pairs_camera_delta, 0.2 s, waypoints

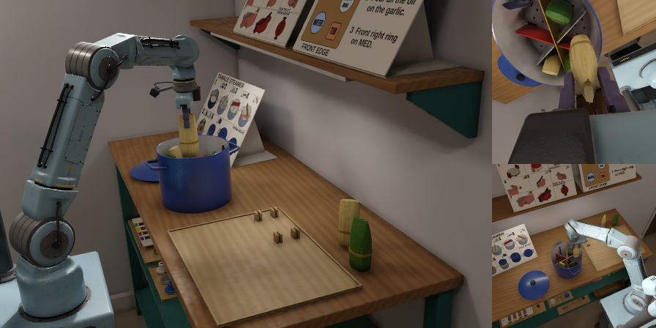R -169 -128 1597, 5 93 35, 1 35 -94, 32. Camera 706, -5 -93 -35

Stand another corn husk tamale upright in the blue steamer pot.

position x=+1 y=+33 z=+12 rotation rx=-0.1 ry=+0.0 rz=+0.0 grip=-10
